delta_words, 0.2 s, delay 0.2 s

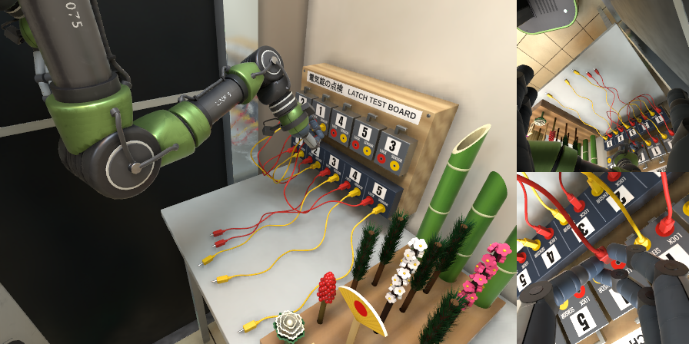R 147 344 669, 58 66 49, -20 -47 86, 0, tips 0 -8 143, 12 12 146, -12 -4 142. L -344 187 573, 21 97 9, 21 -14 97, 126, tips 0 75 145, 12 -74 147, -12 -74 147. Base. Camera 1370, 0 56 83, 100 0 0

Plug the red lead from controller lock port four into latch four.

R right 19 away 12 ccw 2 tipleft 1t500509497i500481491m500496498 L right 0
